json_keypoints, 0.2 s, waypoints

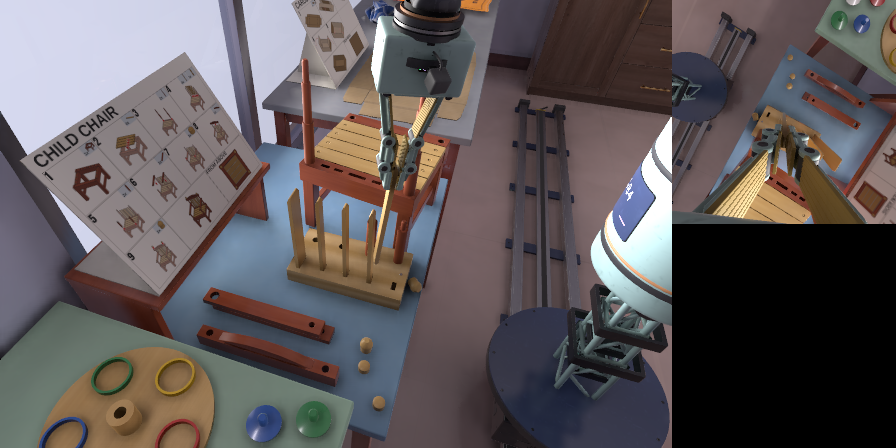R 575 206 384, 7 3 -100, 93 37 8, 7. Base. Camera 479 778 819, 24 -68 -70, -94 -33 0
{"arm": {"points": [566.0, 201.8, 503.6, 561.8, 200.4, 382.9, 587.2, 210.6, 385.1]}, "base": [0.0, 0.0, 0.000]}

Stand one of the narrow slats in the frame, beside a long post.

{"arm": {"points": [576.8, 203.6, 555.9, 583.3, 205.5, 435.6, 600.4, 215.6, 438.4]}, "base": [-0.1, 0.0, 0.000]}
